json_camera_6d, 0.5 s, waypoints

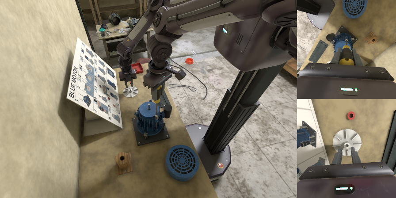R -136 -94 1097, 2 67 75, 97 -19 14, 26. L 38 -18 632, 3 67 74, -68 56 -48, 32. Base. Camera 821, -3 -66 -75
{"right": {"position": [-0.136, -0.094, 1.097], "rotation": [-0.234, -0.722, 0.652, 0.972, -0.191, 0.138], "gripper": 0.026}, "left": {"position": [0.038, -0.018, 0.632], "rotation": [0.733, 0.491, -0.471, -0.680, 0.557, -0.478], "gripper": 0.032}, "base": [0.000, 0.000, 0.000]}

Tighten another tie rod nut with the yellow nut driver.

{"right": {"position": [-0.136, -0.094, 1.097], "rotation": [-0.234, -0.722, 0.651, 0.972, -0.191, 0.138], "gripper": 0.026}, "left": {"position": [0.036, -0.015, 0.633], "rotation": [0.223, 0.717, -0.660, -0.974, 0.183, -0.131], "gripper": 0.000}, "base": [0.000, 0.000, 0.000]}
